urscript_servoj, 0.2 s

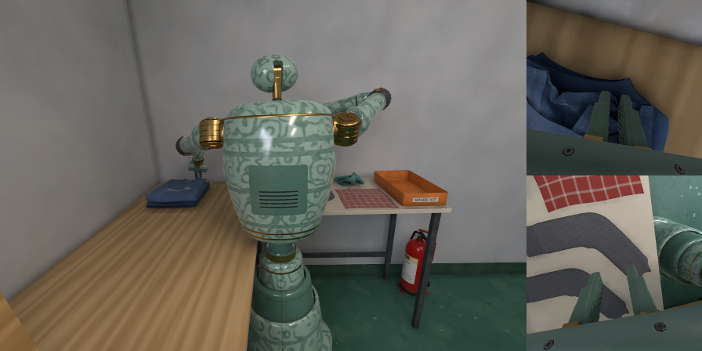R joints 121 44 -113 114 140 -102 5, 408 -207 1057, -11 -8 -99, -99 -4 11, 30. L joints 74 45 -82 44 -125 64 -10, 626 524 861, 32 20 -93, 10 -98 -17, 12. Torso joints 346. Base. Camera -867 -11 1357, 95 7 -31, 6 -100 -4
servoj([2.1100, 0.7633, -1.9702, 1.9961, 2.4368, -1.7836, 0.0792]) # right
rq_move(186) # right
servoj([1.2952, 0.7927, -1.4251, 0.7593, -2.1889, 1.1133, -0.1745]) # left
rq_move(228) # left
set_torso([0.346])
set_base([0.000, 0.000, 0.0000])

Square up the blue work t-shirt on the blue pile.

servoj([1.2934, 0.8004, -1.4253, 0.7782, -2.1934, 1.1119, -0.1606]) # left
rq_move(241) # left
set_base([0.000, 0.000, -0.0004])
